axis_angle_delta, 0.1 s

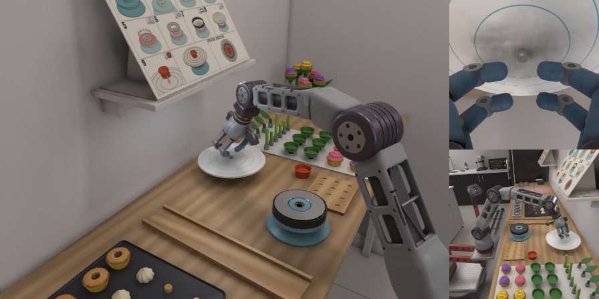R 983 -269 86, 43 -11 -89, 26 96 1, 27, tips 19 -23 131, 18 20 131, -18 21 131, -18 -20 131. Camera 412 624 652, 48 -74 -47, -84 -54 -2

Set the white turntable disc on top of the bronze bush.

position: -0.1 -0.1 -0.6; gripper: 2.7; thumb: 0.0 0.0 0.0; index: 0.0 -0.1 0.0; middle: 0.0 -0.1 0.0; ring: 0.0 0.1 0.0
